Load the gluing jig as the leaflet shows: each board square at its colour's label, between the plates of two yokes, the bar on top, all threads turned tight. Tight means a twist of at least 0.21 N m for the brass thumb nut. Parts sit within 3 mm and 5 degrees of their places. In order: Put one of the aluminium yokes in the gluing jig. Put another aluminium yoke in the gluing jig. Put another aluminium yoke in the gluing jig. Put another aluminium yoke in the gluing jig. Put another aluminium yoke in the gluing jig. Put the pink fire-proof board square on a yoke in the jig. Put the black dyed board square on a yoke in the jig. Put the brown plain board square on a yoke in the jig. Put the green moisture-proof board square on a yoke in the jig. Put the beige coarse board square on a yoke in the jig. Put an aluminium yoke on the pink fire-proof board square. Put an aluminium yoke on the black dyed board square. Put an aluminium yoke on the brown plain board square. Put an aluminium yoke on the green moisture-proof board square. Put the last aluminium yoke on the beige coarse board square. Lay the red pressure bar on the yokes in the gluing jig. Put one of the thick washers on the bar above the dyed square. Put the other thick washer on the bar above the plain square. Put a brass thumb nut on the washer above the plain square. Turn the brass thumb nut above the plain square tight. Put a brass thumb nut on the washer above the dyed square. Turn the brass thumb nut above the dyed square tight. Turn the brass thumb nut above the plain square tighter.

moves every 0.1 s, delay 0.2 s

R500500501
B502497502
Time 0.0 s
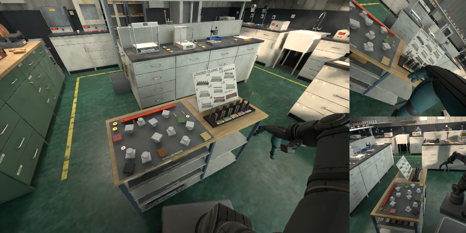C542 R581599328500600500489500599080t513490603i518589604m503590605e530554249

B507491509
B515481518
B524471527
B532462534
B538455541
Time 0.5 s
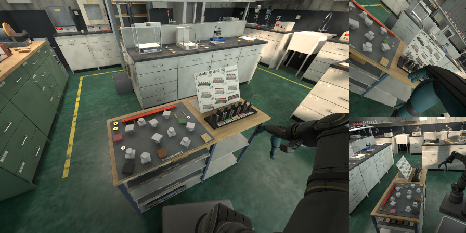C541 R587601326500600500487500599080t513490603i518589604m503590605e538556246

B542450546
B545447549
B546446551
B546446551
B544449548
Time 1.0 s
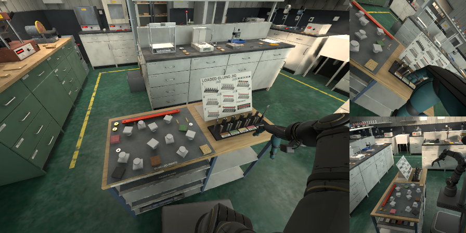C541 R581595333500600500485500599080t513490603i518589604m503590605e531550249

B540453544
B534459538
B527467531
B520476522
B512486513
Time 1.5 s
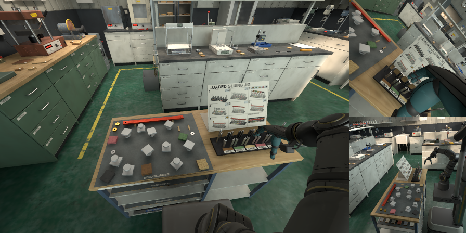C542 R581597325500600500488500599080t513490603i518589604m503590605e531552245

hold
hold
hold
hold
hold
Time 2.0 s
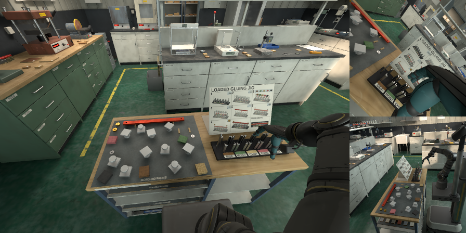C541 R580597323500600500489500599080t513490603i518589604m503590605e529552244

R491499504t500505501i500495501m500495500
R480498507500499500500t500510501i500490501m500489500
R464501513500497500500t500511501i500488501m500488500
R453506518500495500500t500511500i500490500m500489500
R444512522500493500500t500509501i500495501m500498500
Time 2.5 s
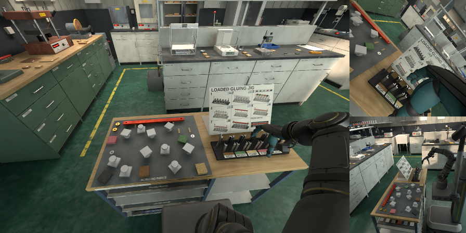C541 R575597324500600500488500599069t513498605i518579606m503580605e527553242

R440515525500492500500t500501500i500500499m500499500
R439517526500491500500t500504500i500499500m500499500
R439518526500490501500t501517498i500490499m500493499
R439519525500490501500t500500499i500498500m500498500
R438520524500489501500t500496500i500501500m500499500
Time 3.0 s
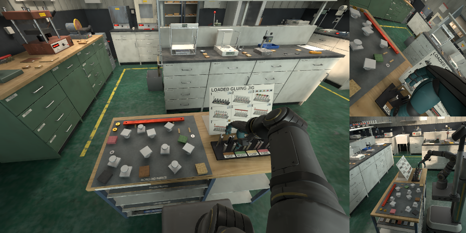C541 R549603335501600500476500597046t513513604i518570605m503573605e526554239

R437521522500489501500
R437521520500488501500
R437521518501488501500t500499500
R437522516501487500500
R436522514501488500500
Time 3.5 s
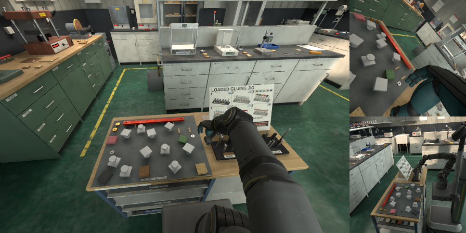C541 R525611342500600499462501593056t513505605i518574605m503573605e529552243

R436523511500488500500
R436523509500488501500
R436523507500488501500
R435524506500489501500
R435524505501490501500
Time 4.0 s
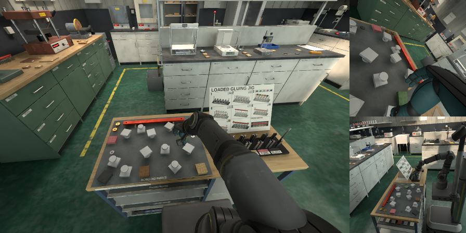C541 R499620346501600499447501585056t513505605i518574605m503573605e531549253

R436525505500490501500
R437526505500491501500
R439526506500492501500
R442527506501493501500
R453524505
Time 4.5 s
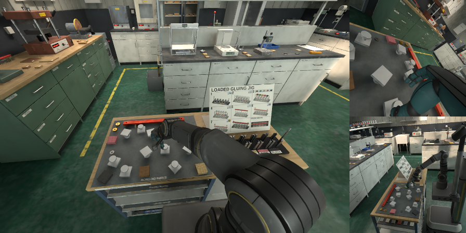C541 R473631348501600499436502577056t513505605i518574605m503573605e531549272

R465522505501497501500
R481514504
R492508503
hold
hold
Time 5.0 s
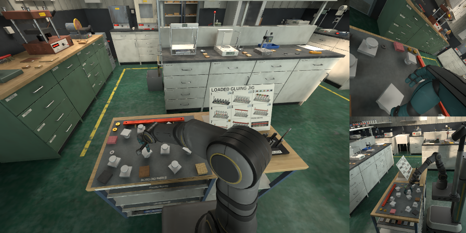C541 R459639349501600500433500574056t513505605i518574605m503573605e527552284

hold
hold
hold
R501499501
R501498501
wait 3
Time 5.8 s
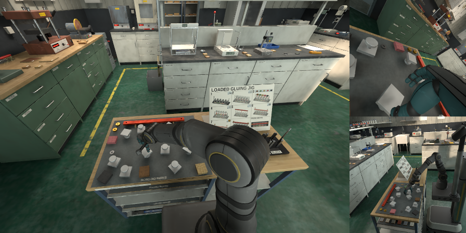C541 R460639349500600500433500574056t513505605i518574605m503573605e527552285

R501500501
R501504501e502505501
R501510500e502511501
R501514500e502515501
R501512500e501513500
hold
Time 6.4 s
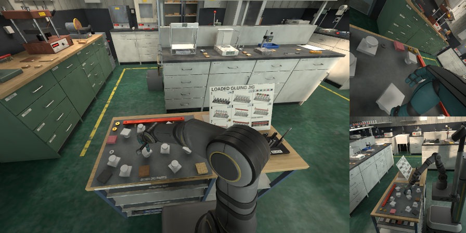C541 R460637351500600500434500575056t513505605i518574605m503573605e528550285

hold
hold
R500501500
R500507499
R500514498500499501500
R500518498
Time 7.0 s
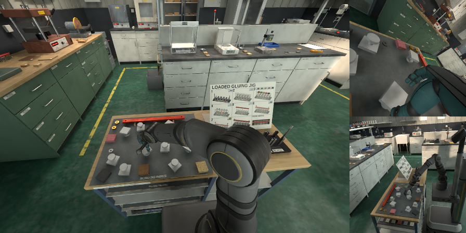C542 R461639347500600500433500574056t513505605i518574605m503573605e528552282

R500518499
R500512500
hold
R501502500
hold
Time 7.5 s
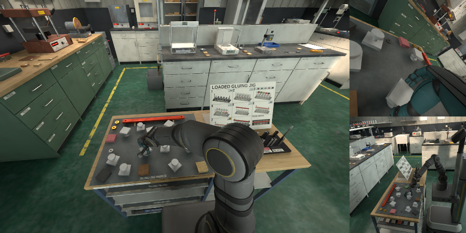C542 R460645346500600500433500574056t513505605i518574605m503573605e527553284

hold
hold
Rt500504500i500496500m500495500
hold
Rt500504500i500496500m500495500
Rt500504500i500495500m500495500
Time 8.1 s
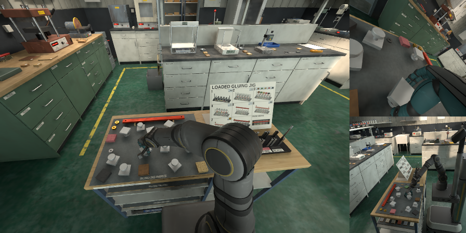C542 R460645346500600500433500574052t513507605i518572606m503571605e527553284

Rt500504500m500501500
Rt500499500i500501500m500499500
Rt500506500i500497500m500498500
Rt500513499i500493499m500495499
Rt501518498i500489499m500494499
hold
R503495501t501518498i500489499m500493499
R507486502
R519476503500502500500
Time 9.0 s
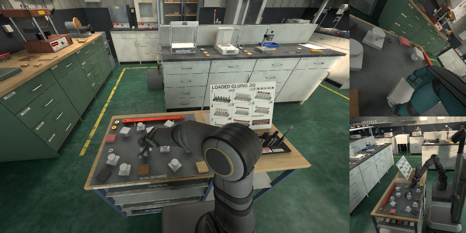C542 R460645346500600500433500574045t513510605i518568605m503568605e527553284

R535468504500503500500t501517497
R549466505499505500500
R558466506499506500500
R562469507499507500500
R563469507500508500500
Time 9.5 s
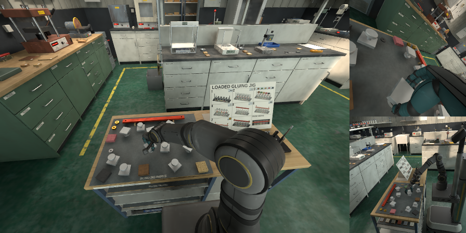C542 R472635347500600500435500576045t513510605i518568606m503568605e533549273

R564470507500509500500
R565470506500510500500
R567472507500510500500
R568473507500510500500
R568475507500511500500
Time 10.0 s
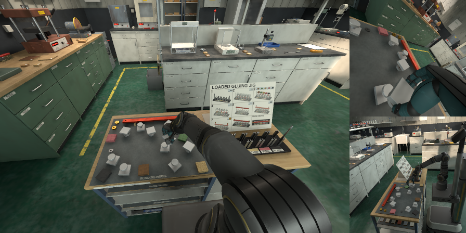C542 R497623350499600500445500584045t513510605i518568606m503568605e528549257

R568476507500511500500
R568478507499511500500
R569480508499511500500
R570482508499511499500
R570483508500511499500
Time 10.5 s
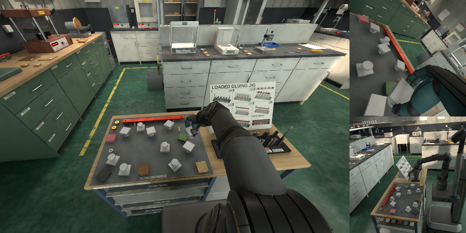C542 R525613353499600500458499591045t513510605i518568606m503568605e529549255

R570485507500511499500
R570489507500511500500
R570493508500511500500
R571497508500510500500
R570503508500510499500
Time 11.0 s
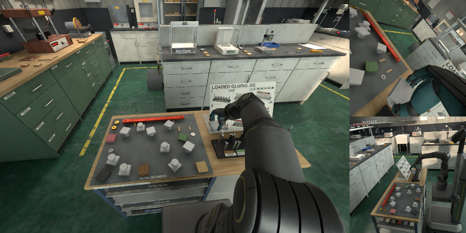C542 R553607356499600500473500596045t513510605i518568606m503568605e534548262

R569511507500509499500
R563523507500508499500
R555536506500507500500
R542547504500506500500
R526552503
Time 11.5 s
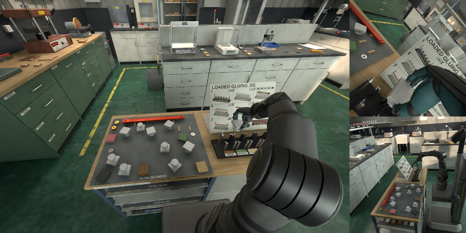C542 R583612359499600500486500599045t513510605i518568606m503568605e544550272

R513549501500503499500
R504541501
R501529500
R500517500
hold
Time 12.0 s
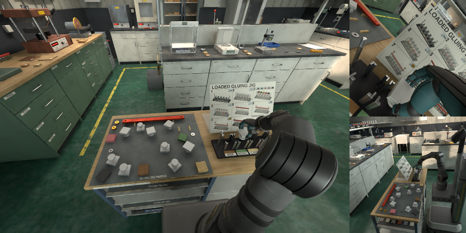C542 R590630360499600500490500600045t513510605i518568606m503568605e551552279

hold
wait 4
R499500500
hold
hold
R499499501
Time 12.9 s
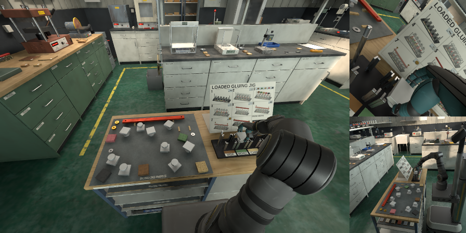C542 R590633360500600500490500600045t513510605i518568606m503568605e551553279

hold
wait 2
R500501501501499500500
R499502502
R499503502
R500503501
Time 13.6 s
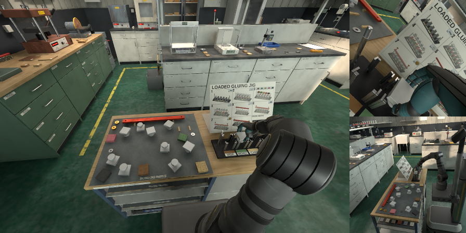C542 R590633360500600501490499599045t513510605i518568606m503568605e552553279

R500504501
R500504500
R500504500
R500504500
hold
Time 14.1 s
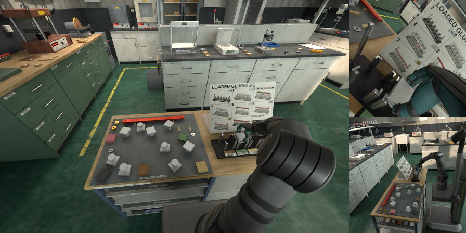C542 R589635360500600501490499599045t513510605i518568606m503568605e552553280

R500502501
hold
hold
R500508501500500499500
R500516500
R500522500t502518497i498490498
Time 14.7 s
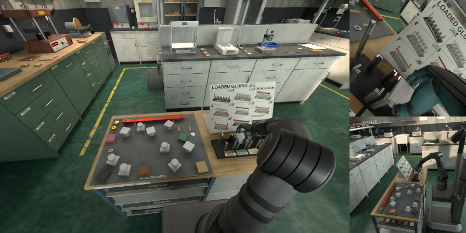C542 R589636360500600501490499599045t513510605i518567606m503568605e552553280

R500521500
R500514500
R500507501
hold
hold
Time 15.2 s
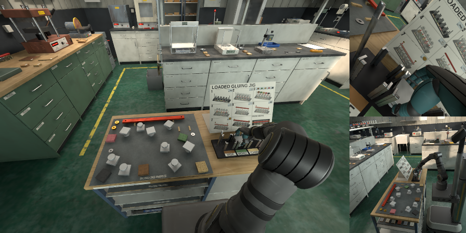C542 R589643360500600501489499599045t513510604i517567605m503567605e555554282

Rt501513499i500492499m501495499
Rt500505500i500497500m500498500
Rt500499500i500501500m500501500
Rt500499500i500502500m500502500
Rt500499500i500502500m500502500
Rt500498500i500503500m500503500
Rt500496500i500504500m500505500
Rt500497500m500504500
Rt500499500i501502500
R500500500i501501500
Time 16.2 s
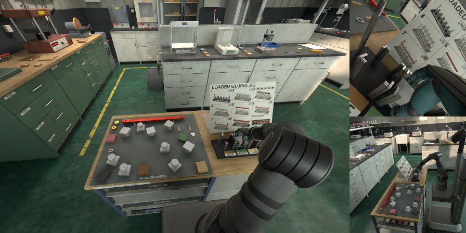C542 R589644361500600501490499599054t513505604i517572605m503572605e555555282

R500498500
R500489500
R499476500
R496459501
R490446503500499500500
R476443507500498500500
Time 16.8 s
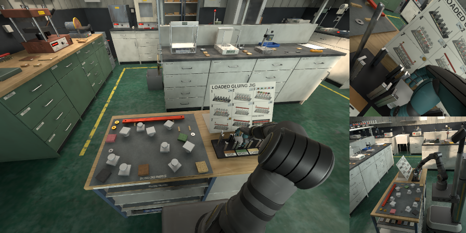C542 R589639360501600501490499599056t513505604i518573605m503573605e552553280

R461448511500497500500
R447460515499497500500
R439470519499497500500
R434480522499496500500
R432487523500496501500
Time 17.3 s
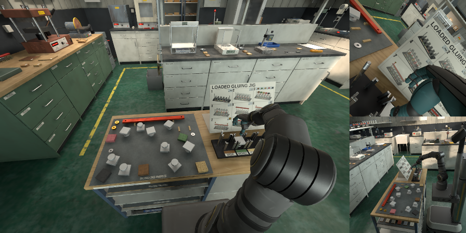C542 R576619364501600501487499599056t513505604i518573605m503573605e543550273

R431493523500496501500
R431497522500496501500
R430501520500495500500
R430503519500495500500
R429506516500495500500
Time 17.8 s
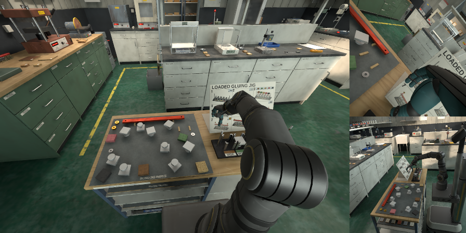C542 R548614373500600500481500598056t513505604i518573605m503573605e539549274

R429507514500495501500
R428510511500495501500
R429511508501495501500
R429513505501495501500
R429515503501495500500
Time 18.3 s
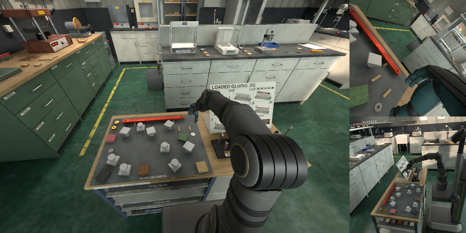C542 R519617379500600500474500597056t513505604i518573605m503573605e537551280

R429517502500496500500e488508523
R429519501500496500500
R430520500500496501500
R431523500500496501500
R435527501500497501500
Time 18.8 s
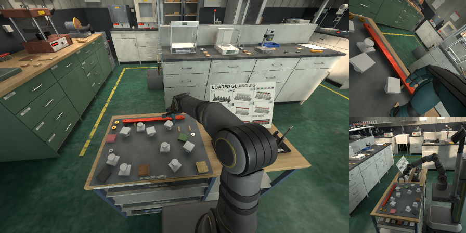C542 R490624380501600500468500595056t513505604i518573605m503573605e531554289

R440530502500497500500
R454530502
R468526502
R484518501
R493509501501500501500
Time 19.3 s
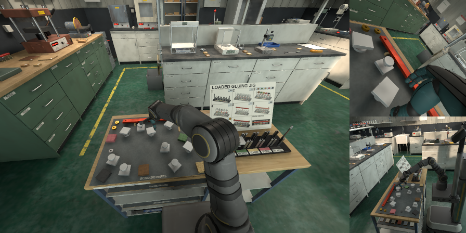C542 R465635380501600499464501593056t513505604i518573605m503573605e520562298

hold
R501500500
hold
hold
hold
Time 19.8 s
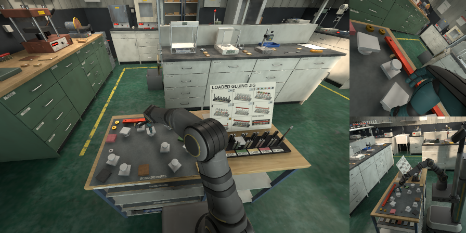C542 R462639380500600500464500593056t513505604i518573605m503573605e518563299

hold
R502499500
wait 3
R500507500
R500514499
R500519499
R501518499
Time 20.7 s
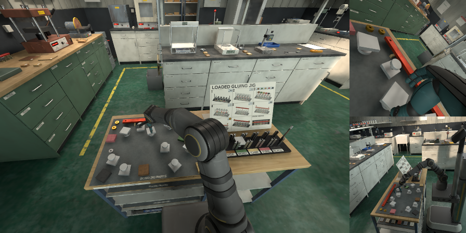C542 R463640380500600500464500593056t513505604i518573605m503573605e518563299

R501512500
hold
hold
hold
hold
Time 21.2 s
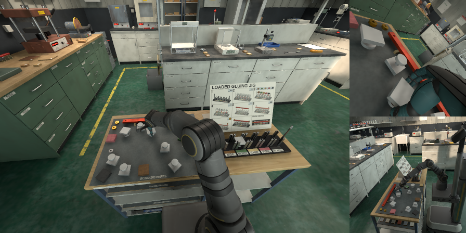C542 R462645380500600500464500593056t513505604i518573605m503573605e517564300

Rt500505500i500494500m500495500
hold
Rt500505500m500495500
Rt499505500i500500501m500495500
Rt499500500m500498500
Rt500506500i500495500
Rt501512499i500491499m500496499
Rt501518498i500488498m500494499
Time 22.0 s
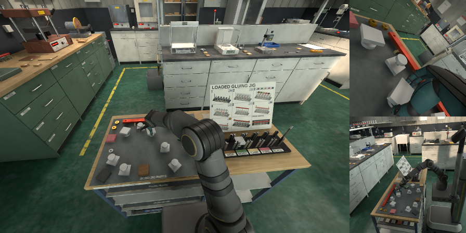C542 R462645380500600500464500593046t513509605i518568606m503569606e517564300

R503494500
R507484500t501518497i499489498m500493498
R518474498
R535467496500501500500m500494499
R552466493500502500500
R562467492500503500500
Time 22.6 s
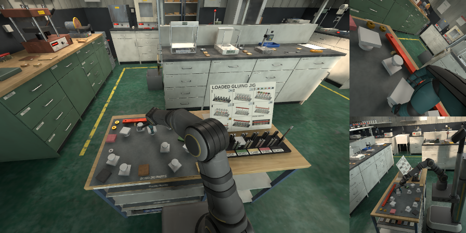C542 R467639380500600500465500594045t513510604i517567605m503568605e521561297

R567471491499503500500
R570474491499503500500
R571477491499504500500
R572479491500504500500
R572481491500504500500
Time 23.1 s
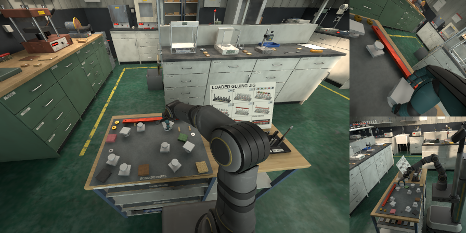C542 R494627376499600500469500595045t513510604i517567605m503568605e533552285

R573482491500504500500
R572483491499504500500
R572484491499505500500
R572485491499505499500
R573487490500505499500
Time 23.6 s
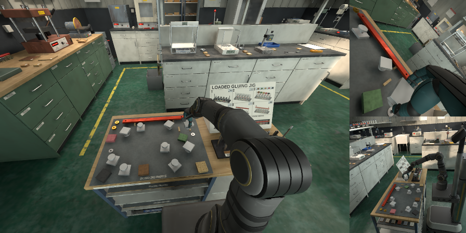C542 R523620373499600500474500597045t513510604i517567605m503568605e537549274

R573488490500504499500
R573489490500504500500
R573491491500504500500
R574492491500505500500
R574495491500505500500
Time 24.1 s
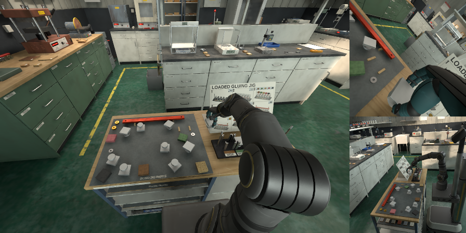C542 R552615369499600500480499598045t513510604i517567605m503568605e539549271

R574496491500505500500
R573500491499504500500
R573503491500504499500
R572509491500503499500
R571516491500503499500
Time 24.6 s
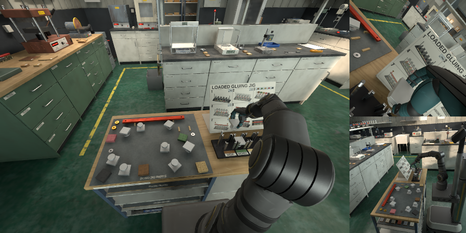C542 R586615365499600500487500599045t513510604i517567605m503568605e547551276

R561526492
R546537494500502500500
R528542496
R513540498
R504530499
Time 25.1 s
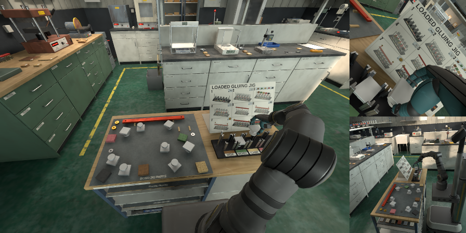C542 R606625362499600500489500599045t513510604i517567605m503568605e559556283

R500517500
hold
hold
hold
hold
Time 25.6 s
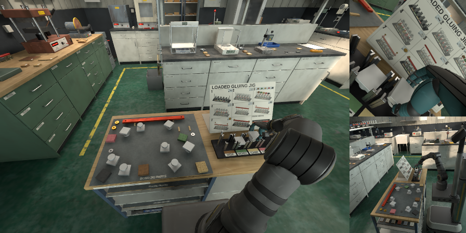C542 R607633362499600500490500599045t513510604i517567605m503568605e561558285

hold
Rt500517498i500489499m501493499
R499500501
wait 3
R499501501500501499500
R499502502500501498500
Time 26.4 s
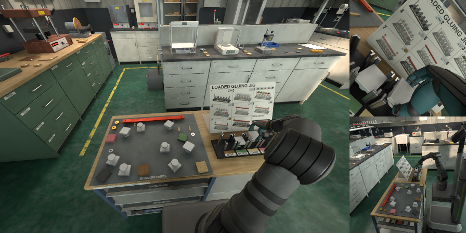C542 R606633362499600500490500599045t513510604i518567605m504568605e561558285

R498503502
R499503501
R500503500
R500503500
R500504500
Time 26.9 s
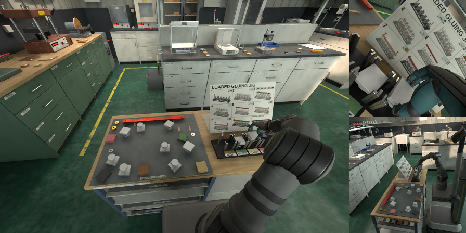C542 R606635362501600500491500600045t513510604i518567605m504568605e560558285

R500504501
hold
R500502501
hold
R500501500
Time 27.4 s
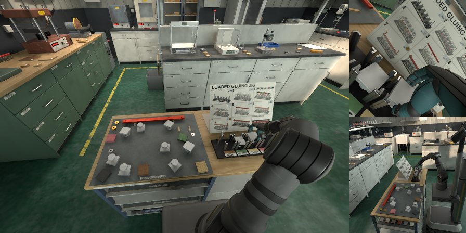C542 R606636362501600500491500600045t513509605i518567605m504567605e561558285

hold
Rt502519497m499494498
hold
hold
R500508501
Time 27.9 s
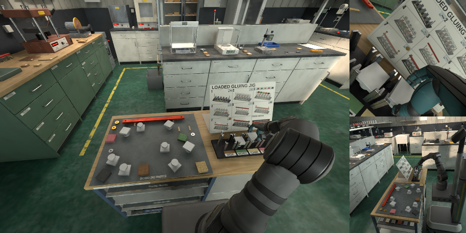C542 R606636362501600500491500600045t513510605i518567605m503567605e561558285

R500516501
R500521501499500501500e510506502
R500520501
R500513501
hold
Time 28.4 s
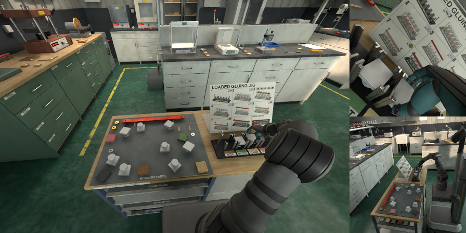C542 R606643362500600500491501600045t513510605i518567605m503567605e564560286

hold
R500501500
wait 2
Rt501509499i500495499m500497499
Rt500499500i500499500m500499500
Ri500501500m500501500
Rt500498500i500502500m500502500
Rt500498500i500502500m500503500
